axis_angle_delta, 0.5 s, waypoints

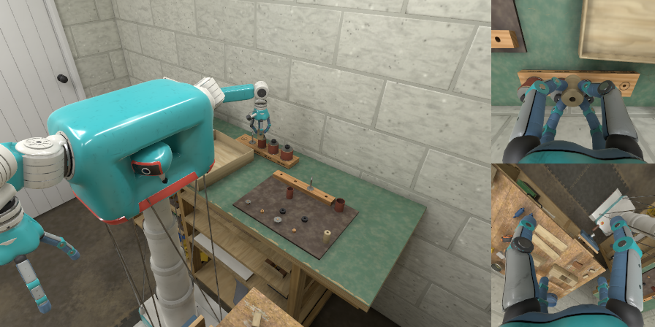R 298 -379 454, 1 -9 -100, 2 100 -9, 126, tips 0 -73 123, 72 0 123, 0 72 123, -72 0 123. L -51 671 170, 0 0 -100, -71 -71 0, 26, tips 0 19 123, 20 0 123, 0 -20 123, -19 0 122. Base. Camera 775 -360 901, -55 61 -58, 75 66 -1

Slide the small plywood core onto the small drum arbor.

right position: 0.0 0.0 0.0
left position: -10.6 6.5 -0.9; rotation: 0.62 0.69 -0.37 0.2; gripper: 1.1; thumb: 0.0 -1.1 -0.5; index: -1.6 0.0 -0.8; middle: 0.1 1.7 -0.8; ring: 1.5 0.0 -0.7
base: 0.0 0.0 0.0
